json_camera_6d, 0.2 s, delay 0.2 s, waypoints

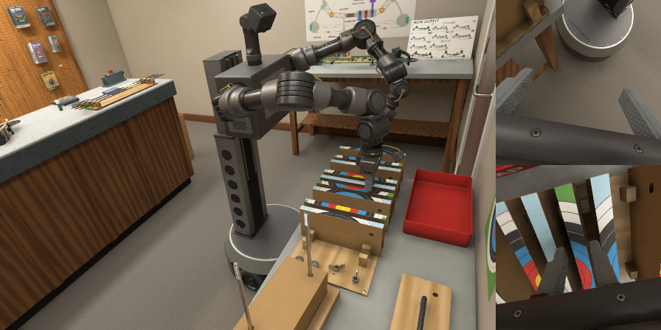R 411 65 1043, 15 85 50, -51 50 -70, 30. L 574 -163 1431, -41 81 43, -6 -50 87, 110. Base. Camera 785, -14 -85 -50
{"right": {"position": [0.411, 0.065, 1.043], "rotation": [0.848, 0.151, -0.507, -0.508, 0.503, -0.699], "gripper": 0.030}, "left": {"position": [0.574, -0.163, 1.431], "rotation": [-0.912, -0.324, -0.251, -0.062, -0.497, 0.866], "gripper": 0.110}, "base": [0.000, 0.000, 0.000]}

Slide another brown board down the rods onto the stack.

{"right": {"position": [0.415, 0.096, 1.061], "rotation": [0.848, 0.151, -0.508, -0.508, 0.503, -0.699], "gripper": 0.030}, "left": {"position": [0.574, -0.163, 1.430], "rotation": [-0.912, -0.324, -0.251, -0.062, -0.497, 0.865], "gripper": 0.110}, "base": [0.000, 0.000, -0.001]}
